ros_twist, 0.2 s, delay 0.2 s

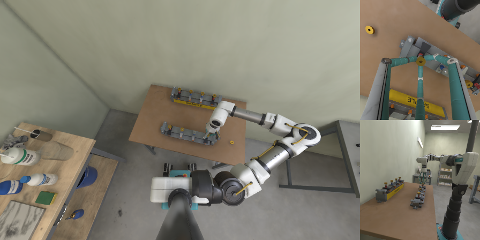R 359 -204 107, 0 0 -100, 23 97 0, 21, tips 0 -15 199, 17 10 199, -13 9 199. Base. Camera 56 -7 1031, 41 1 -91, 2 -100 0

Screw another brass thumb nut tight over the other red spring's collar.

twist: {linear: {x: -0.001, y: 0.003, z: 0.000}, angular: {x: -0.02, y: 0.00, z: 0.67}}
gripper: {position: 0.008}
thumb: {thumb_x: -0.005, thumb_y: -0.050, thumb_z: 0.015}
index: {index_x: 0.098, index_y: 0.036, index_z: 0.035}
middle: {middle_x: -0.078, middle_y: 0.045, middle_z: 0.030}
cmd_vel: {linear: {x: 0.000, y: 0.000}, angular: {z: 0.00}}
